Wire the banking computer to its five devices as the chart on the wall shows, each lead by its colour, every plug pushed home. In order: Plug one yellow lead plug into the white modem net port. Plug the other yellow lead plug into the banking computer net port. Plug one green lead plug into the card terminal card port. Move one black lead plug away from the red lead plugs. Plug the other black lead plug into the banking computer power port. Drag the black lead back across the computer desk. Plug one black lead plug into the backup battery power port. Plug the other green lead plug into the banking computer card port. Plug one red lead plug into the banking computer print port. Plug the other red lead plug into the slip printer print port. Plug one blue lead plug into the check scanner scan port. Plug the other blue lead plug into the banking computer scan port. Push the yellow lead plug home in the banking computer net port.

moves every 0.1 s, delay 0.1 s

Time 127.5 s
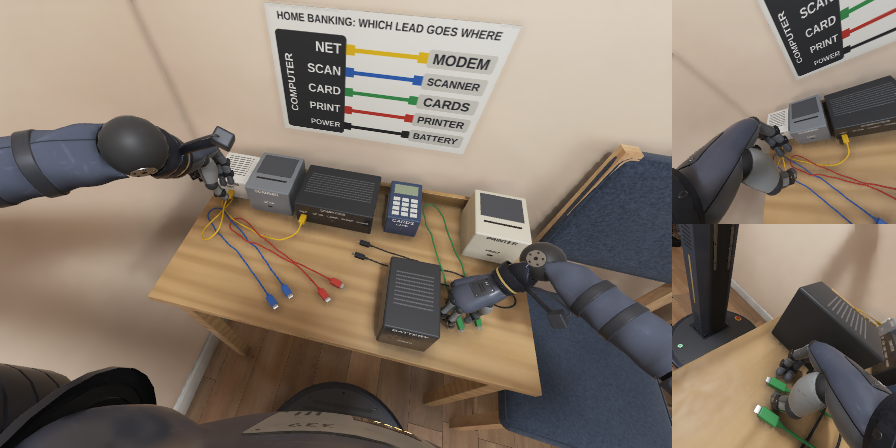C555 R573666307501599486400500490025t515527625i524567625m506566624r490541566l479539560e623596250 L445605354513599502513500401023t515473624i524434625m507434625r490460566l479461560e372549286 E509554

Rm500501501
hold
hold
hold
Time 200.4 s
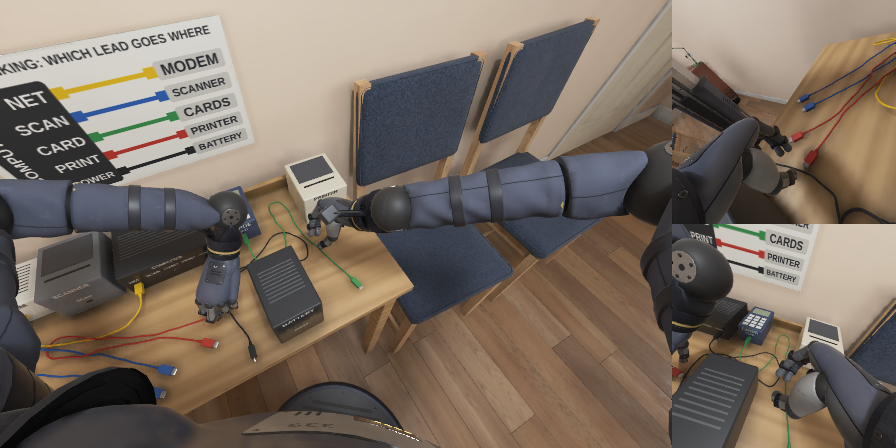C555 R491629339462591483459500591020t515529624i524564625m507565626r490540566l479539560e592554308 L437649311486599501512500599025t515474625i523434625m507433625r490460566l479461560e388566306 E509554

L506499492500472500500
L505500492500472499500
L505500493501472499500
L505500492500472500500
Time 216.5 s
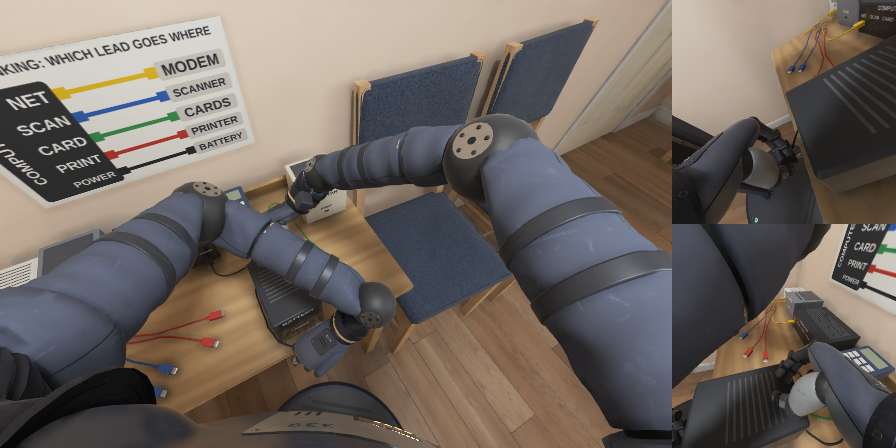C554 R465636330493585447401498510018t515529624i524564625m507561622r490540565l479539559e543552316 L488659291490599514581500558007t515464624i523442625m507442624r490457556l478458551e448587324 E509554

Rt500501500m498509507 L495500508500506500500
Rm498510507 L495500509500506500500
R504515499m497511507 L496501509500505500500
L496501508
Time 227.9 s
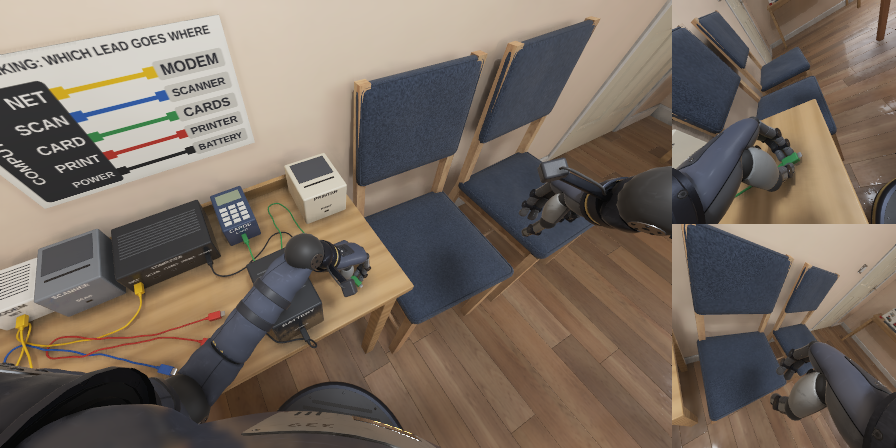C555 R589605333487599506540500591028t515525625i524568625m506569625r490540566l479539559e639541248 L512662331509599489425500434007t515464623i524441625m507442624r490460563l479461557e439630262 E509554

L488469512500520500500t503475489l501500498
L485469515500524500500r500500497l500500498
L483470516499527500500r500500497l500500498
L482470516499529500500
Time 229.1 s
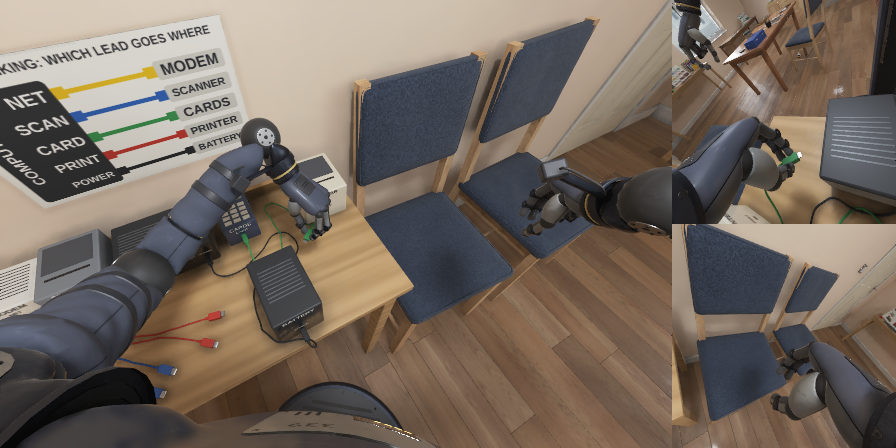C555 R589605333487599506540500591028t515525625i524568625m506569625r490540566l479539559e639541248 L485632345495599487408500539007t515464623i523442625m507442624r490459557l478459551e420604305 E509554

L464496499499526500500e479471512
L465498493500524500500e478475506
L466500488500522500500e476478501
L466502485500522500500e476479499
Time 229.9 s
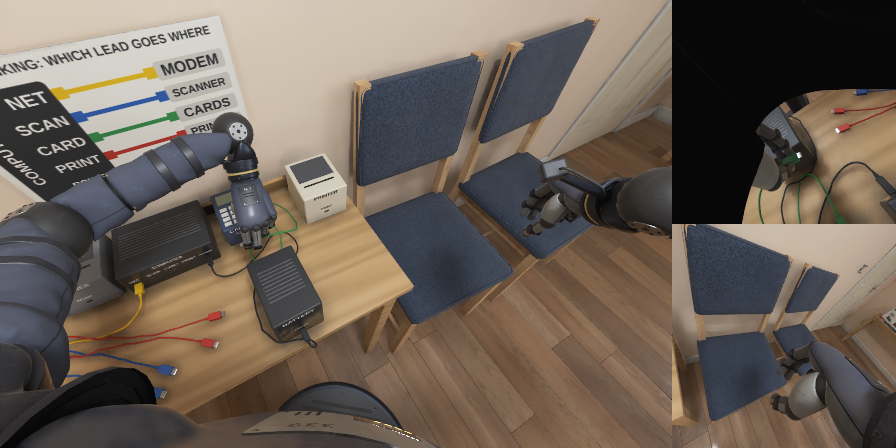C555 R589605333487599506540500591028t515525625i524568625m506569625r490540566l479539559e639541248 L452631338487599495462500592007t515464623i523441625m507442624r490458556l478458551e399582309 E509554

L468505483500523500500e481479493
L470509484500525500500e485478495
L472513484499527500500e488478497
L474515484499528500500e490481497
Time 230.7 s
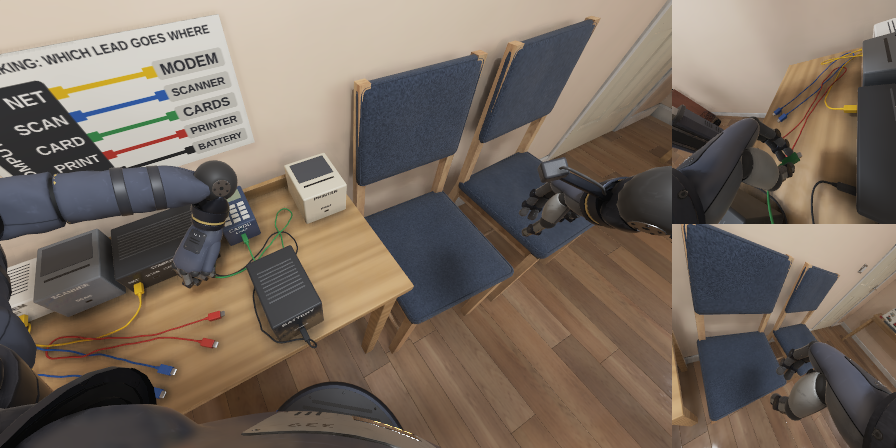C555 R589605333487599506540500591028t515525625i524568625m506569625r490540566l479539559e639541248 L428640324487599505536500593007t515464624i523441625m507442624r490458556l478458551e385566303 E509554

L475518484500530501500
L477516485500528500500
L480514486500525500500
L485510490500518500500
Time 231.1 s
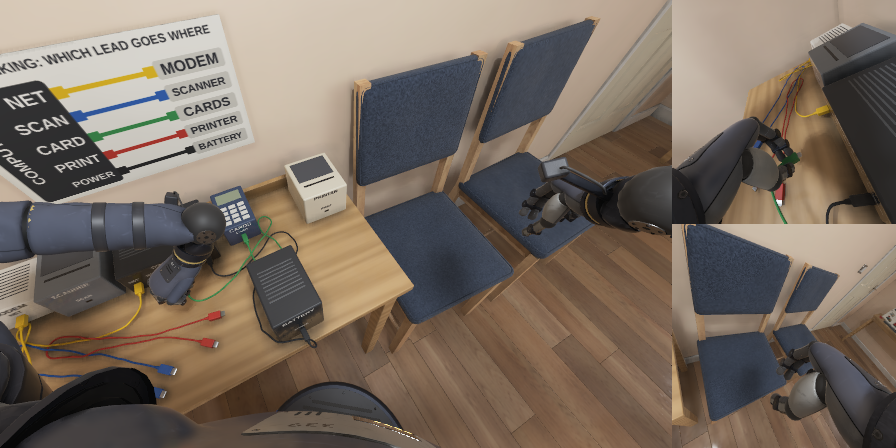C555 R589605333487599506540500591028t515525625i524568625m506569625r490540566l479539559e639541248 L417648318491599510574500567007t515464623i523441625m507442624r490457556l478458551e380566295 E509554

L491506494500511500500
hold
hold
hold
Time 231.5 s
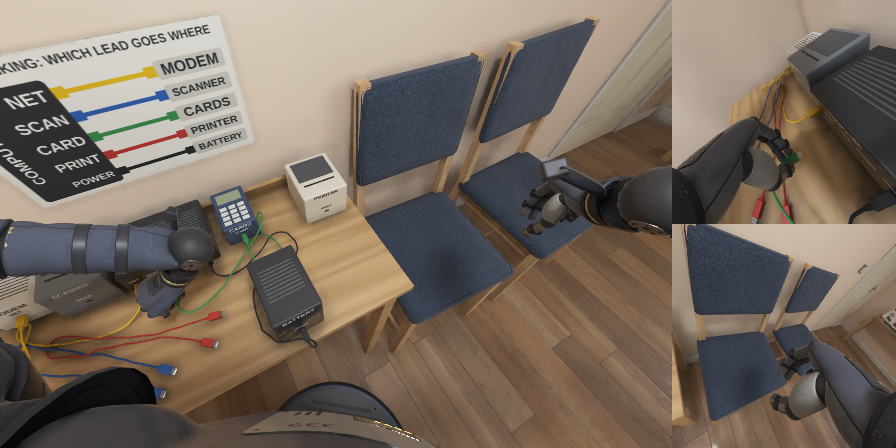C555 R589605333487599506540500591028t515525625i524568625m506569625r490540566l479539559e639541248 L411651314494599512588500547007t515464623i523441625m507442624r490457556l478458551e377565291 E509554

L500500500
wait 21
Lt501475489i499513495m498513493
hold
hold
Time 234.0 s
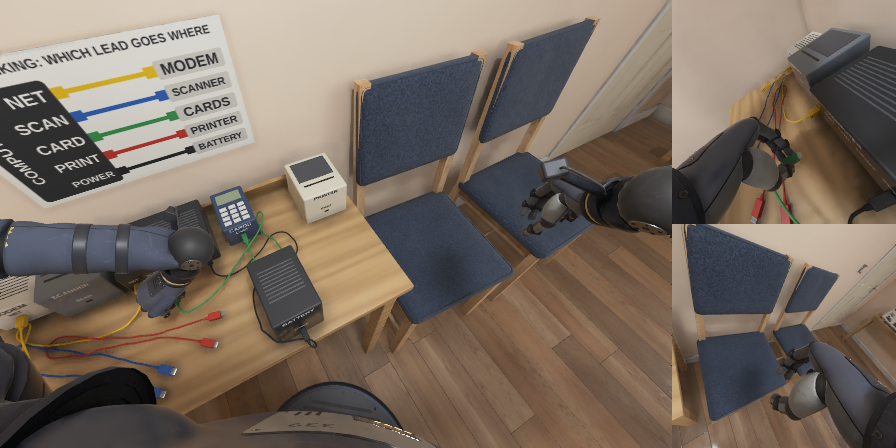C555 R589605333487599506540500591028t515525625i524568625m506569625r490540566l479539559e639541248 L411651314494599512588500548007t515464623i523441625m506442624r490457556l478458551e377565291 E509554

Li498511496m500513494
hold
hold
hold
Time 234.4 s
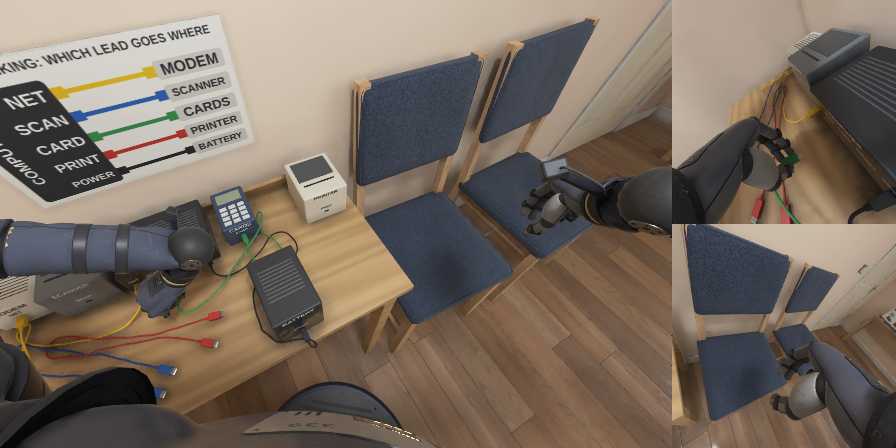C555 R589605333487599506540500591028t515525625i524568625m506569625r490540566l479539559e639541248 L411651314494599512588500548007t514464623i525442625m504442625r490457556l478458551e377565291 E509554

hold
hold
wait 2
L497502504
L494505510501501501500
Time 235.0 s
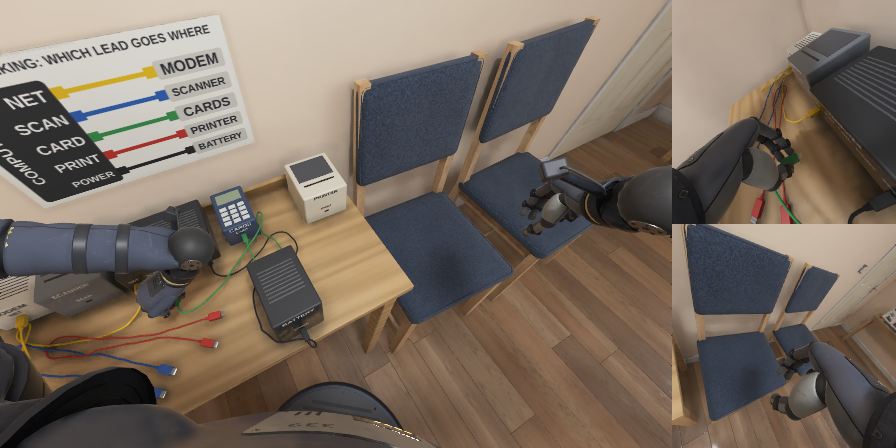C555 R589605333487599506540500591028t515525625i524568625m506569625r490540566l479539559e639541248 L411652314494599512588500548007t514464623i525442625m504442625r490457556l478458551e377565291 E509554

L491509517502501501500
L488512522502500501500
L488513523502500501500
L489512520t503476489i497512495
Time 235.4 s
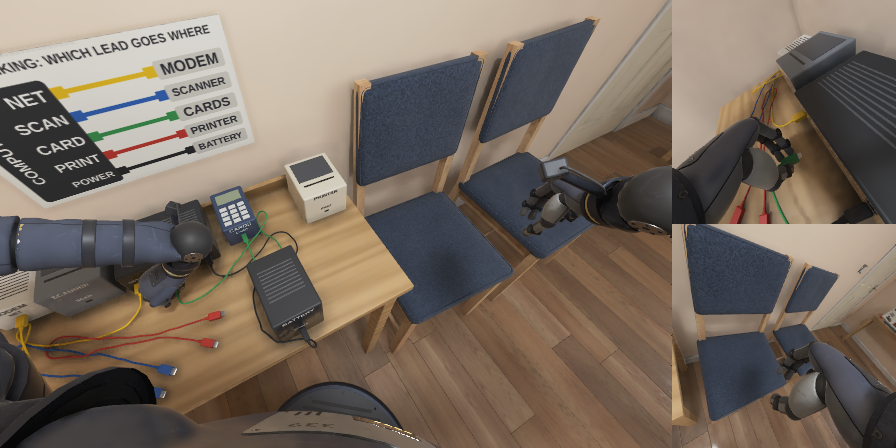C555 R589605333487599506540500591028t515525625i524568625m506569625r490540566l479539559e639541248 L407656322492599515588500547007t514464623i525442625m504442625r490457556l478458551e378566293 E509554

L492508513
L496504506
L499502502
hold
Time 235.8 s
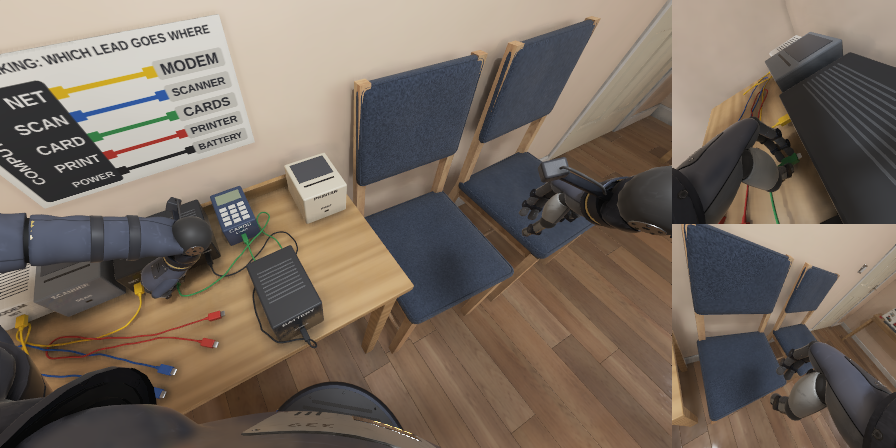C555 R589605333487599506540500591028t515525625i524568625m506569625r490540566l479539559e639541248 L404659327492599515588500547007t514464623i524442625m504442625r490457556l478458551e379567294 E509554

L500500500
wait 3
L498499504500499500500
L497499508499498500500
L496499508
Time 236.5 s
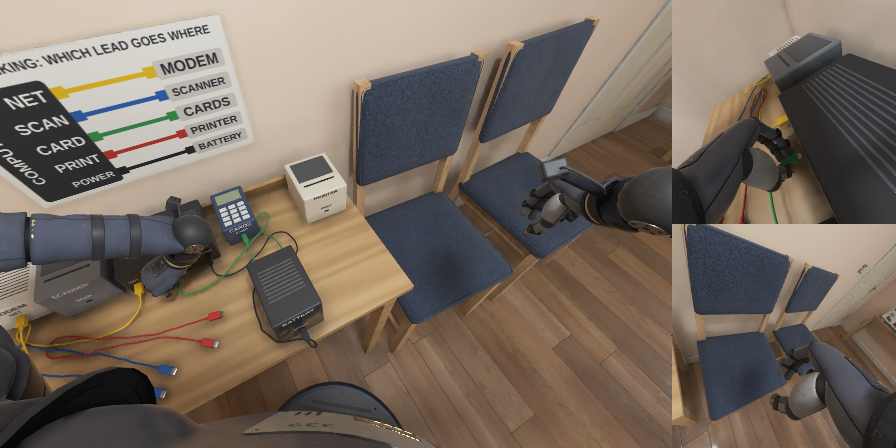C555 R589605333487599506540500591028t515525625i524568625m506569625r490540566l479539559e639541248 L403659328492599515588500548007t514464623i524442625m504442625r490457556l478458551e379567294 E509554

L497500506
L497500506500499500500
L498499506e502497504
L498499505500499500500
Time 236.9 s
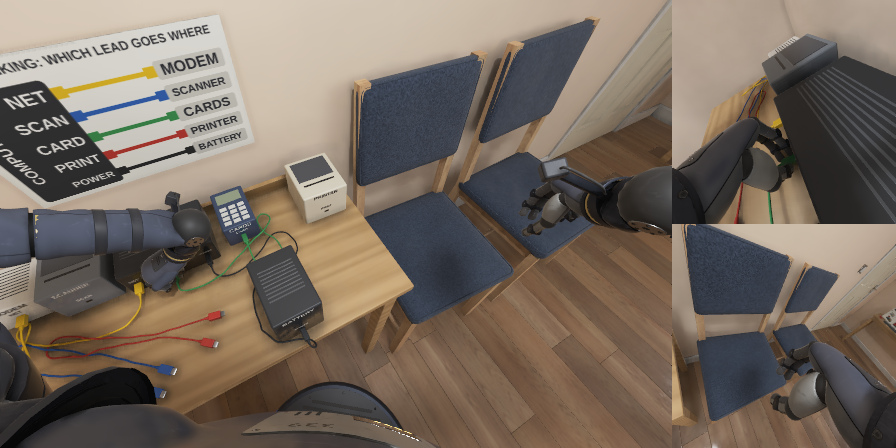C555 R589605333487599506540500591028t515525625i524568625m506569625r490540566l479539559e639541248 L402659331492599514587501549007t513464623i524442625m504442625r490457556l478458551e380567295 E509554

hold
L499500504t506476490i497512495m501514493
L499500504501500500500
Lt506473488i497514494m501515492
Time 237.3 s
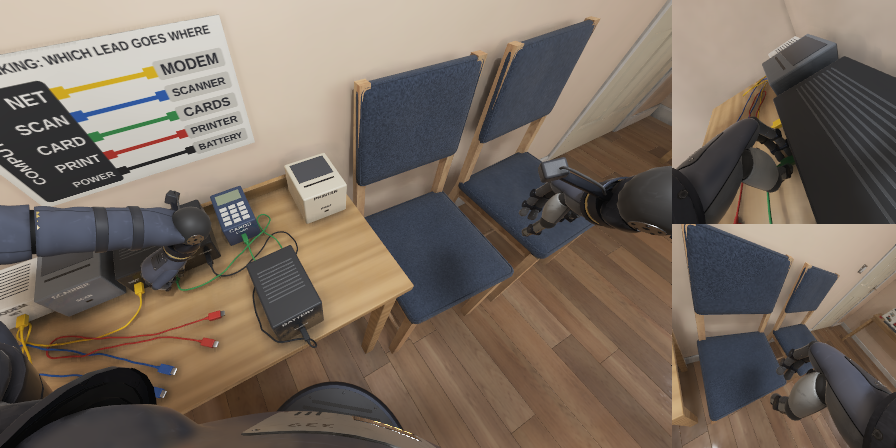C555 R589605333487599506540500591028t515525625i524568625m506569625r490540566l479539559e638541248 L402659331492599513587501550007t513464623i524442625m505442625r490457556l478458551e380567296 E509554

L498500506t506471487i497515494m500516491
L498501508501499500500
L498501510501498500500t507471487
L498501511
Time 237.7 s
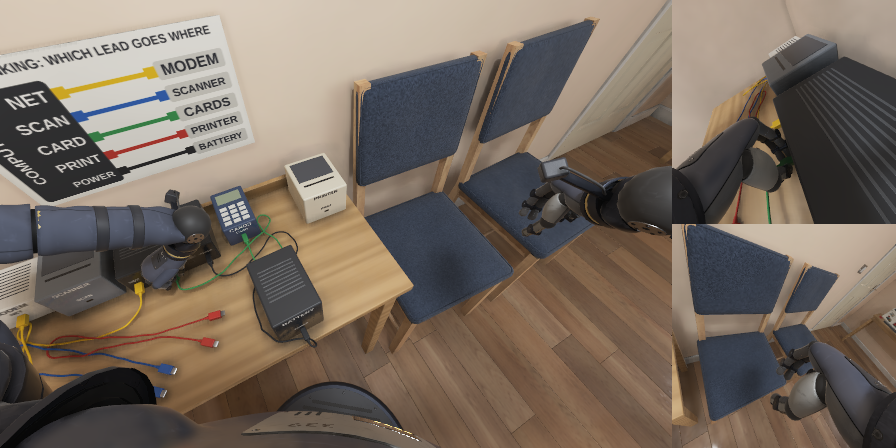C554 R589605333487599506540500591028t515525625i524568625m506569625r490540566l479539559e638541248 L402659332492599513586501551007t512464623i523443625m506442624r490457556l478458551e380567297 E509554

hold
hold
L499501511
L499501512t509471486i498516493
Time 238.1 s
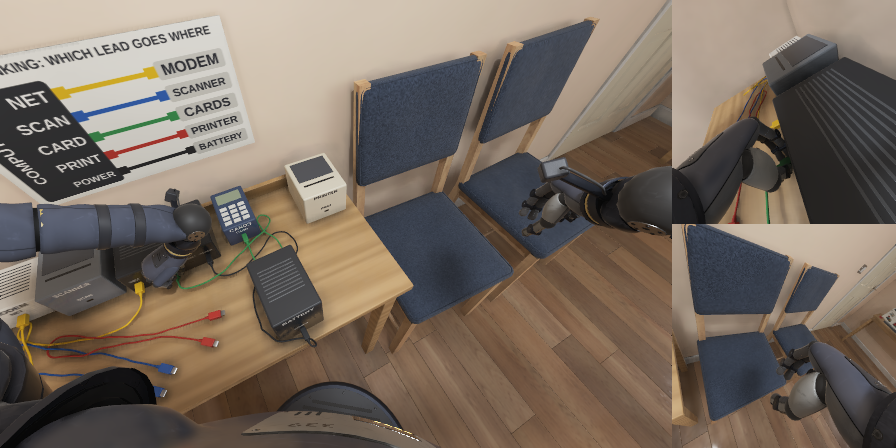C554 R589605333487599506540500591028t515525625i524568625m506569625r490540566l479539559e638541249 L401659333491599513586501551007t512464623i522442625m506442624r490457556l478458551e381567298 E509554

L499501510
Lt507470485i498516493m500515492
hold
hold
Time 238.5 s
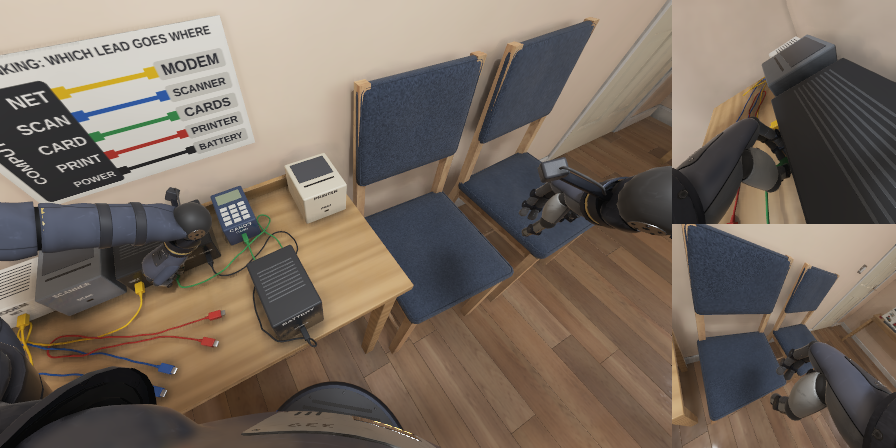C554 R589605333487599506540500591028t515525625i524568625m506569625r490540566l479539559e638541249 L401659334491599512586501551006t511463623i522442625m507441625r490457556l478458551e381567298 E509554

R493495515506493498500 Lt504485494i499508497m498509496
R486487529513484496500 L500500508t501500500i500501500m499501500
R475481542519475494500 L500501506t501502500i500499500m499499500
R466476549523468492500 L500501503t501503501i500498500m500498500
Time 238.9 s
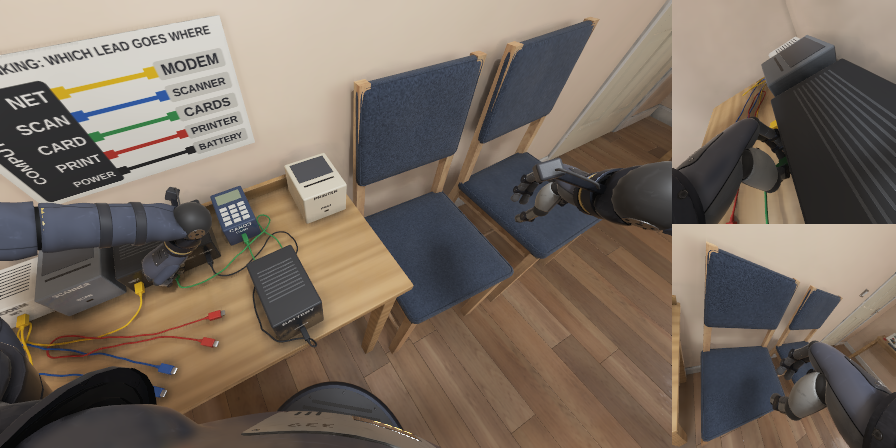C554 R586602339489598514529490595028t515525625i524568625m506568625r490540566l479539559e638541250 L401659334491599513586501552008t510463622i522440625m507440625r490457556l478458551e381567298 E509554

R459476544524464490500e494495523 L501500500t501504500i500497499m499498499
R456477534524462488500e492495524 L501500499i500498500
R454481523522462487500 L500500498
R453486514521462487500 Li500499500
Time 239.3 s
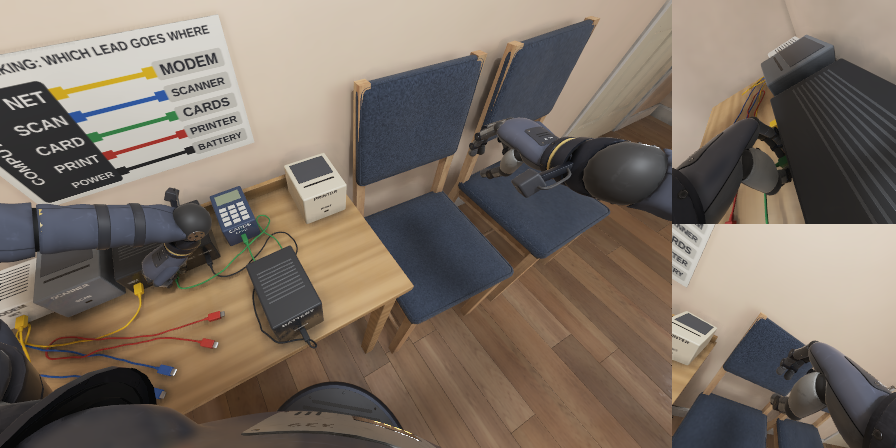C555 R567591359487589544468454583028t515525625i524568625m506568625r490540566l479539559e635539260 L402660333491599514586500551016t511468623i522437625m506436625r490457556l478458551e381567297 E509554

R453492505519461486500 L500497497
R455497498518460484500 L501493497t501502501i501500500r500501504l500501501
R459504491517460484500 L502485498t502502501i501500500l501502505
R463510485515461484500 L504477497500502500500t503502501m500499500r500503504l500501504
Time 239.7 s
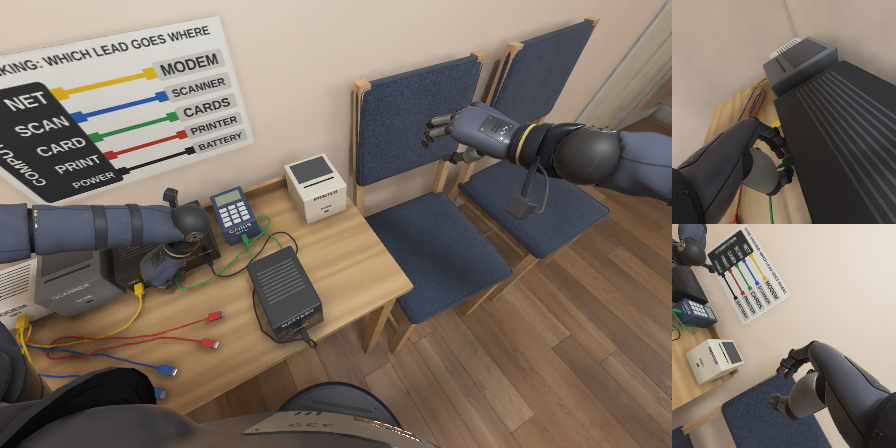C555 R546588361476579557420451534028t515525625i524568625m506568625r490540566l479539559e630536271 L402657332491599514586500551017t512469623i523437625m506437624r490458558l478459551e380566296 E509554

R470516480513461483500 L509472499500508500500i501499500m500499501r500501505l500501503
R477520476511460481500 L513471502500515500500r500501505l500500502
R486525475509460481500 L517473506500522500500r500500504
R493528475508460480500e480494522 L520476510499526500500t501500501l501500502
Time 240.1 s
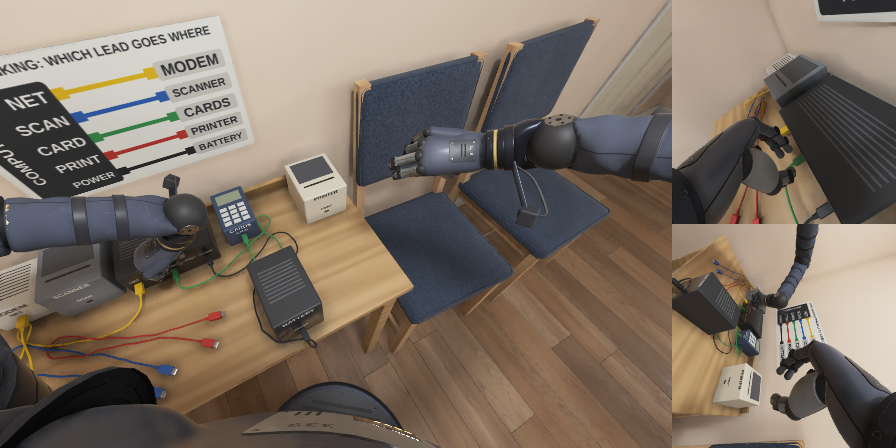C555 R534595352463576553408475471028t515525625i524568625m506568625r490540566l479539559e622530282 L406645332494599515593500536019t514470624i524436625m506435625r490460564l478460556e378562294 E509554

R502530474506461479500e483503520 L521478512499528500500r500500501
R511530476503461478500e484506519 L522478512500530500500l500500502
R520528479501461477500e482506520 L522478511500530500500l500500502
R527526482500462476500e480504520 L522478512500529500500
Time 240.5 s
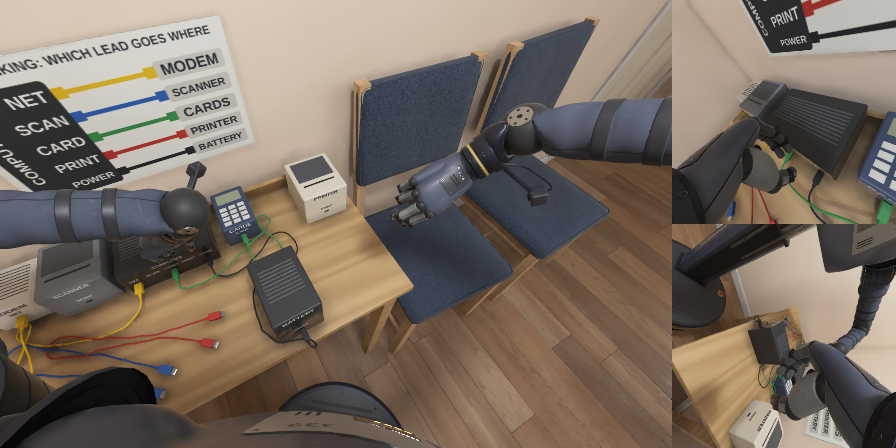C555 R536609340461585536438505421028t515525625i524568625m506568625r490540566l479539559e614530290 L416635337501599515600500492020t515470625i524436625m506435625r490460566l478460558e377559293 E509554

R534522487498463475500e479503519 L521478513500529500500
R540516492496464473500e478505519 L521478512500530500500
R544508497494466471500e475503519 L522478512499530500500
R545500502492469470500e475502517 L522478512499530500500
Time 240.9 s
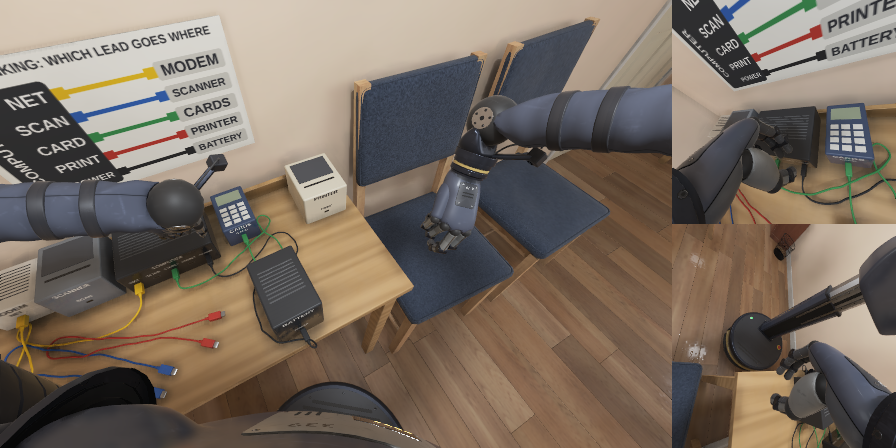C555 R553618334482597515495514401028t515525625i524568625m506568625r490540566l479539559e606532298 L426625343507599513586500449019t515470625i524436625m506435625r490460566l478460559e375555291 E509554

R538494505493476474500e478501514 L522478512500530500500
R526492505494483481500 L522478513500529499500
R513494503497491489500 L522477513500529499500
R504498501 L521478512500529500500
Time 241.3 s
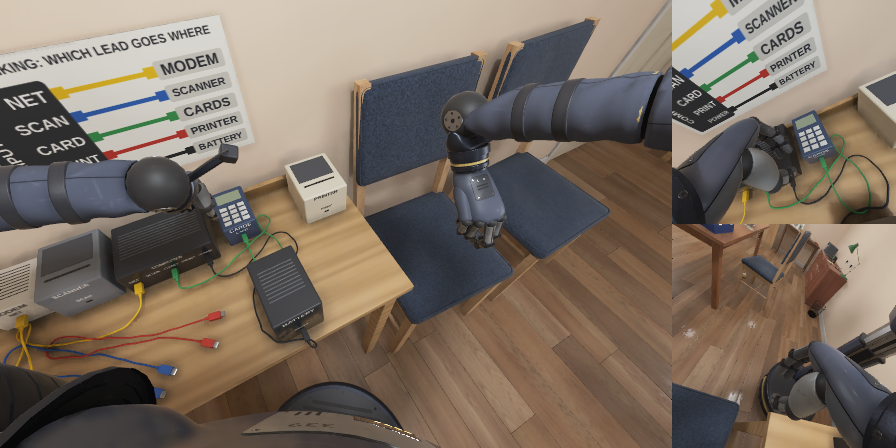C555 R569615336512599504530500405028t515525625i524568625m506568625r490540566l479539559e597532304 L436615349512599507555499417019t515470625i524436625m506436625r490460566l478460559e374551289 E509554

L520480511500527500500
L518482510500524500500
L512487507501517500500
L507492504501510499500
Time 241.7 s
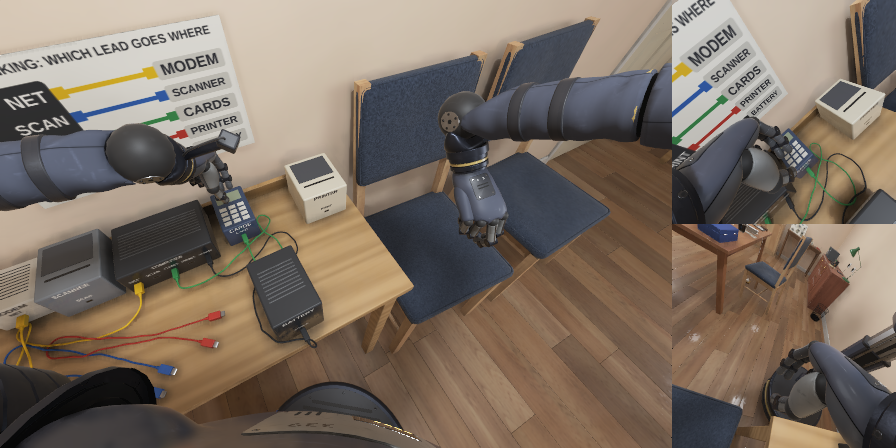C555 R569615336514599505531500405028t515525625i524568625m506568625r490540566l479539559e595531305 L444607353513599502519500402019t515470625i524436625m506436625r490460566l478460559e373549287 E509554

L503496502500505499500
hold
hold
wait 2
Le501505501
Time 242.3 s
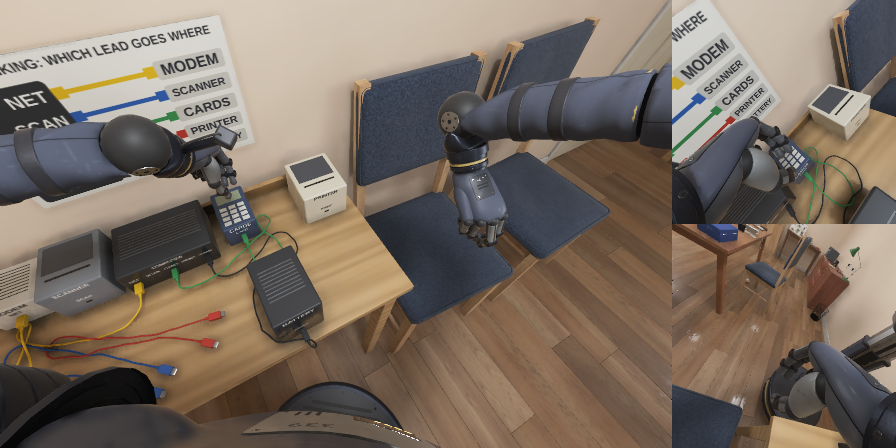C555 R569615336513599505531500405028t515525625i524568625m506568625r490540566l479539559e595531305 L446605354514599502513500401019t515470625i524436625m506436625r490460566l478460559e372548287 E509554

Re500500500 Le500512499
Le500516498
Le500514498
L500500500e501513499
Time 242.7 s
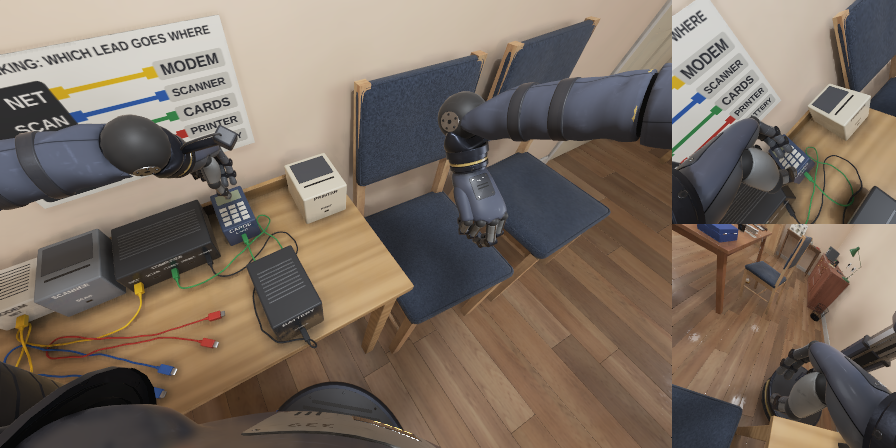C555 R569615336513599505531500405028t515525625i524568625m506568625r490540566l479539559e595531305 L446605354514599502513500401019t515470625i524436625m506436625r490460566l478460559e372552286 E509554

Le500515498
Le502516499
Le502515499
Le503517499
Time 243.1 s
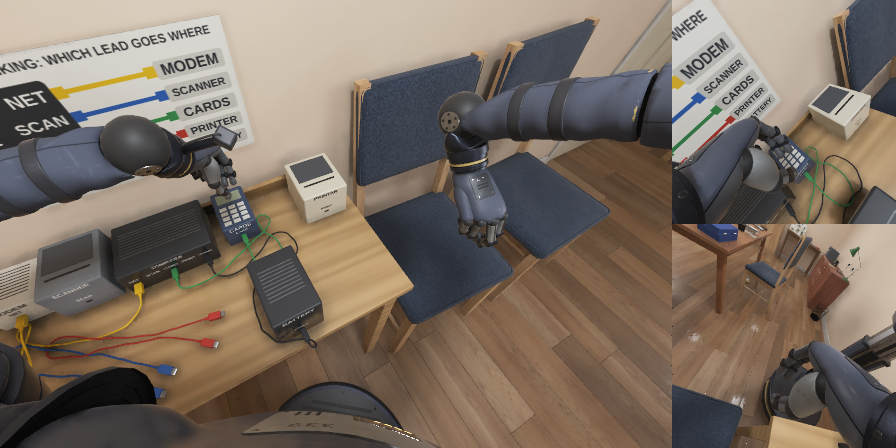C555 R569615336513599505531500405028t515525625i524568625m506568625r490540566l479539559e595531305 L446605354514599502513500401019t515470625i524436625m506436625r490460566l478460559e373559286 E509554

Le503517499
Le503518498
Le505520499
Le507523499
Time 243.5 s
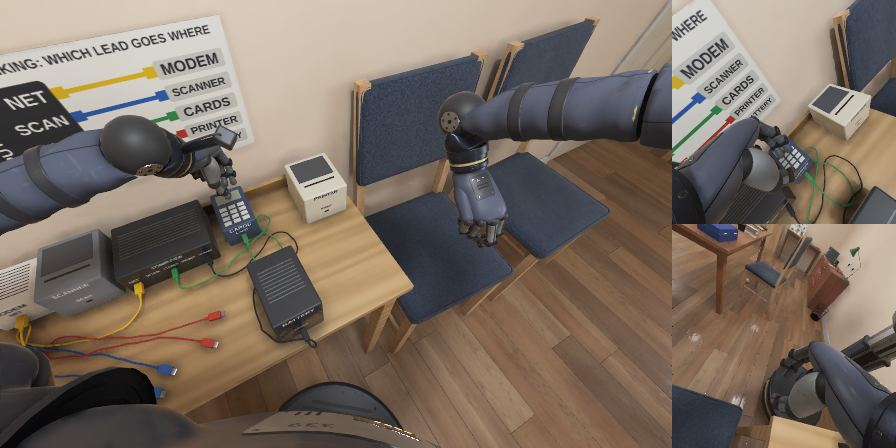C555 R569615336513599505531500405028t515525625i524568625m506568625r490540566l479539559e595531305 L446605354514599502513500401019t515470625i524436625m506436625r490460566l478460559e374566285 E509554

Le507524498
Le509526498
Le512531498
Le515533498
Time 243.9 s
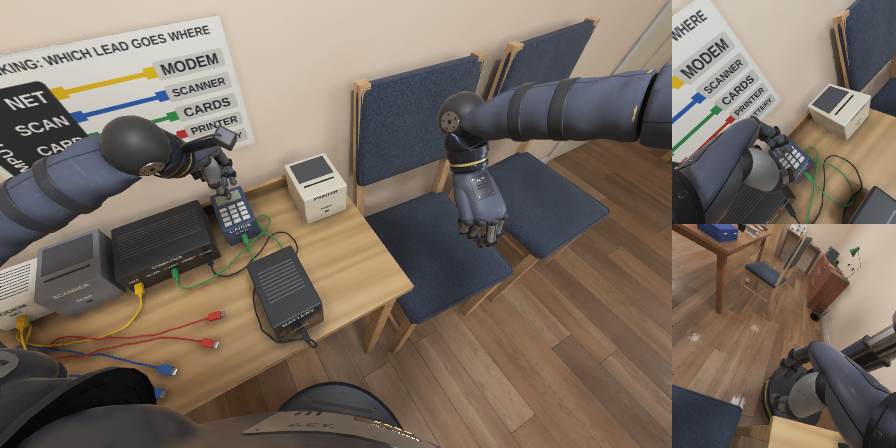C555 R569615336513599505531500405028t515525625i524568625m506568625r490540566l479539559e595531305 L446605354514599502513500401019t515470625i524436625m506436625r490460566l478460559e377577284 E509554

Le518534499
Le522535499
Le525536499
Le527533500
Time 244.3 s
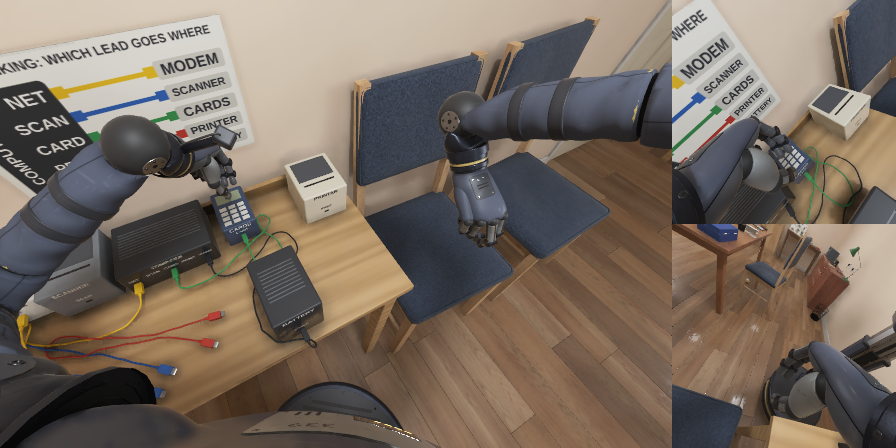C555 R569615336513599505531500405028t515525625i524568625m506568625r490540566l479539559e596531305 L446605354514599502513500401019t515470625i524436625m506436625r490460566l478460559e384592283 E509554

Le519521500
hold
L500500500500500501500
hold
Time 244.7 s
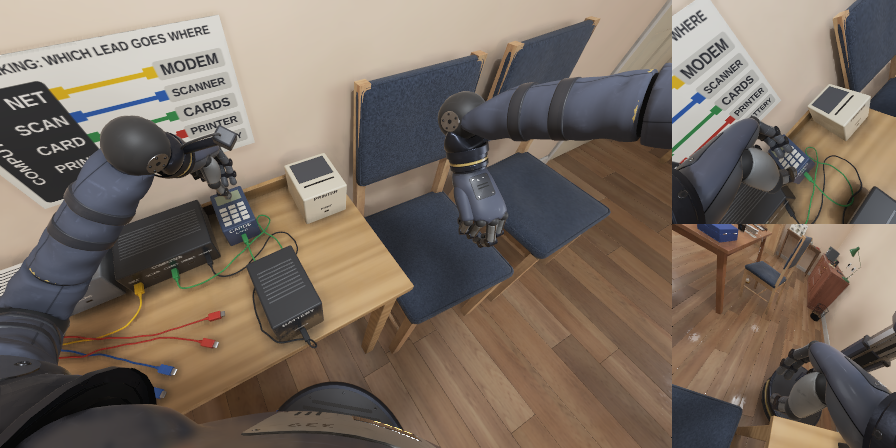C555 R569615336513599505531500405028t515525625i524568625m506568625r490540566l479539559e595531305 L446605354514599502513500401019t515470625i524436625m506436625r490460566l478460559e392601282 E509554

hold
B500500501
B500500506
B501500515
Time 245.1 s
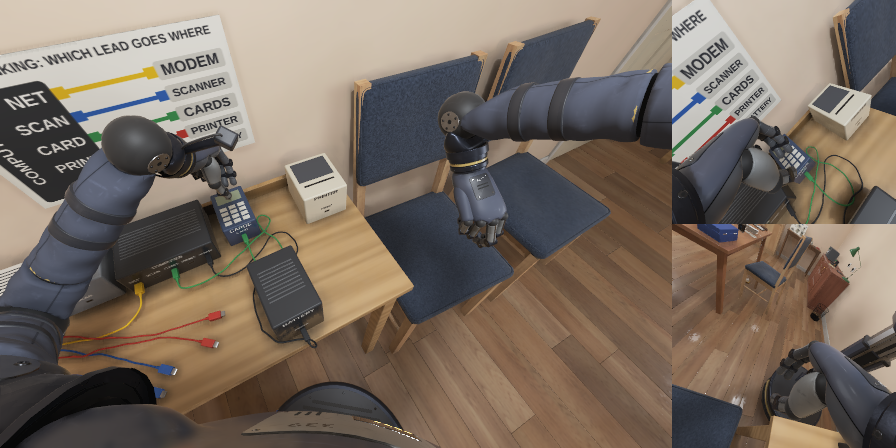C555 R569615336513599505531500405028t515525625i524568625m506568625r490540566l479539559e595531305 L446605354514599502513500401019t515470625i524436625m506436625r490460566l478460559e392601283 E509554

B502500525
R498500501 L498500500 B503500535
B504500544
B504500552
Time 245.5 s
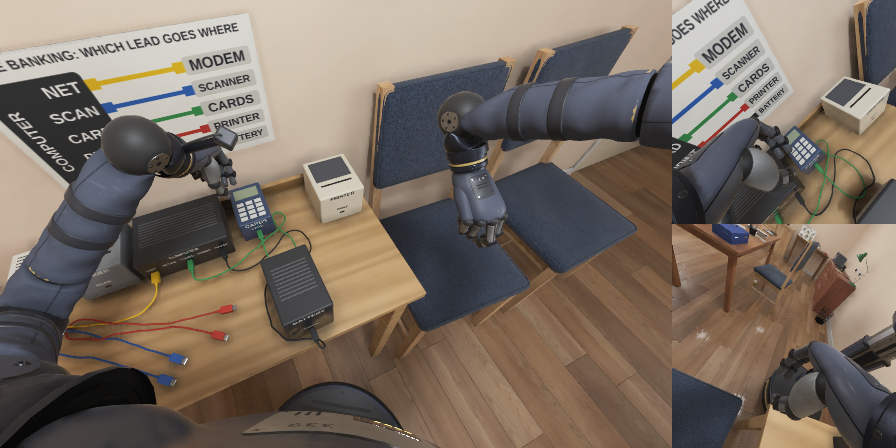C555 R569615336513599505531500405028t515525625i524568625m506568625r490540566l479539559e595531305 L445605354513599502513500401019t515470625i524436625m506436625r490460566l478460559e391601283 E509554

L499500499 B505500558
B505500565
R499499500 B506500570
B506500574
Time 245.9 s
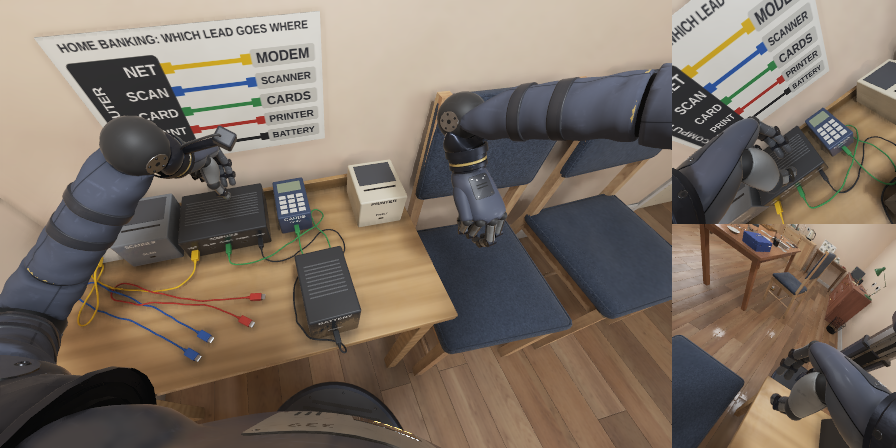C555 R569615336513599505531500405028t515525625i524568625m506568625r490540566l479539559e595531305 L445605354514599502513500401019t515470625i524436625m506436625r490460566l478460559e391601282 E509554

B506500577
B506501579
L499500499 B507501579
R500500500 B506501577
